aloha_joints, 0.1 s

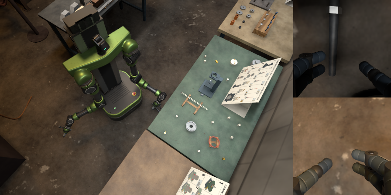R joints 102 -6 91 38 -40 96, 3 -697 183, -26 -43 -87, -69 71 -15, 30, tips 0 -24 145, 12 23 146, -12 23 146. L joints 18 -4 86 38 -98 70, 398 253 125, -2 -2 -100, -4 -100 2, 51, tips 0 35 145, 12 -34 147, -12 -34 146. Torso joints 68. Base. Camera 899 -258 2042, -32 24 -92, 64 77 -2
[0.318, -0.078, 1.506, 0.664, -1.705, 1.215, 0.41, 0.000, 0.035, 0.145, 0.012, -0.034, 0.147, -0.012, -0.034, 0.146, 1.777, -0.101, 1.589, 0.671, -0.707, 1.670, 0.24, 0.000, -0.024, 0.145, 0.012, 0.023, 0.146, -0.012, 0.023, 0.146, 0.068, 0.000, 0.000, 0.000]

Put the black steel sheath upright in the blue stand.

[0.318, -0.080, 1.518, 0.665, -1.713, 1.222, 0.41, 0.000, 0.035, 0.145, 0.012, -0.034, 0.147, -0.012, -0.034, 0.146, 1.779, -0.103, 1.600, 0.666, -0.716, 1.677, 0.24, 0.000, -0.024, 0.145, 0.012, 0.023, 0.146, -0.012, 0.023, 0.146, 0.055, 0.000, 0.000, 0.000]
